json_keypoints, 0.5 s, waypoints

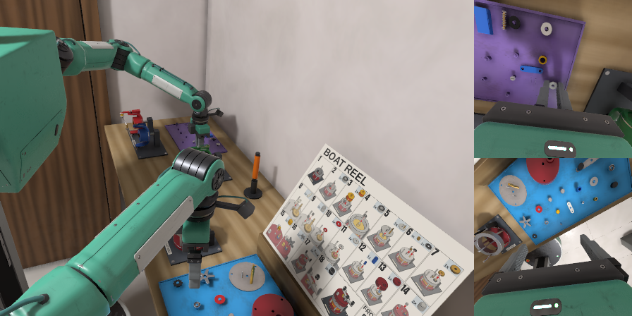R 517 -256 998, 0 0 -100, 0 -100 0, 110. L 502 518 825, 0 0 -100, 36 -93 0, 16. Base. Camera 530 -764 1536, 9 86 -50, 100 -6 8
{"right": {"points": [517.8, -256.0, 1118.4, 517.5, -190.9, 998.4, 517.5, -320.9, 998.4]}, "left": {"points": [502.4, 517.5, 944.5, 508.3, 500.8, 824.5, 495.4, 534.4, 824.6]}, "base": [0.0, 0.0, 0.000]}

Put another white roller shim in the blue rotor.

{"right": {"points": [517.6, -256.1, 1118.5, 517.3, -190.9, 998.6, 517.3, -320.9, 998.4]}, "left": {"points": [479.7, 518.1, 980.4, 482.9, 508.9, 860.3, 475.7, 527.7, 860.4]}, "base": [0.0, 0.1, 0.000]}
